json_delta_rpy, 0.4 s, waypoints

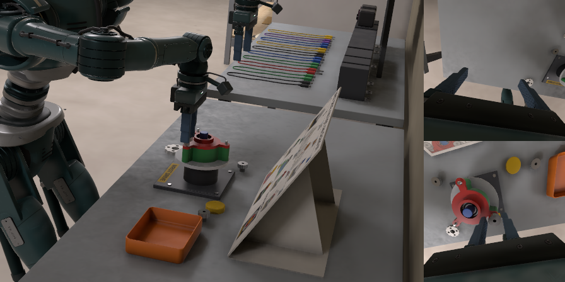R 423 -84 958, -1 0 -100, 2 -100 0, 33. L 440 352 1062, 0 0 -100, 0 -100 0, 110. Base. Camera 841 -1533 1540, -22 90 -37, 96 27 8

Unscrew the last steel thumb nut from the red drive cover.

{"right": {"position": {"x": -0.6, "y": 0.2, "z": 0.1}, "rotation": {"roll": -0.2, "pitch": -0.5, "yaw": -54.4}}, "left": {"position": {"x": 0.1, "y": -0.1, "z": -0.3}}, "base": {"forward": -0.2, "left": 0.0, "turn_left": 0.0}}
